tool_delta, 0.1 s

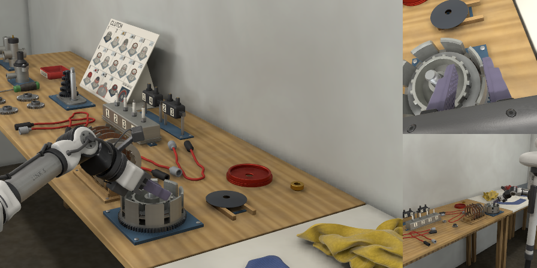R -83 552 1213, 68 60 41, 53 -2 -85, 33. Base. Camera 648, 0 33 94, 100 -1 0

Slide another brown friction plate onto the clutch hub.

R532477464496495486504 B500500500
